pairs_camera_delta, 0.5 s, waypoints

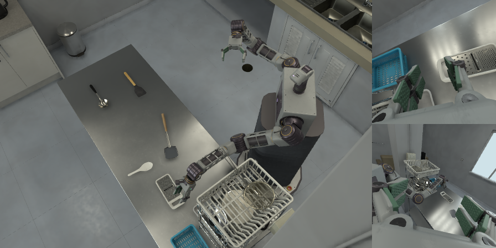R 282 -385 1865, -17 96 -22, -97 -12 23, 112. L -35 444 1912, -38 76 53, -52 -65 55, 58. Camera 2026, -5 -52 -85

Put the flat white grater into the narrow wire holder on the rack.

R: position x=+4 y=+32 z=+53 rotation rx=+0.1 ry=-0.1 rz=+0.0 | L: position x=+4 y=+31 z=+52 rotation rx=+0.0 ry=-0.1 rz=+0.0
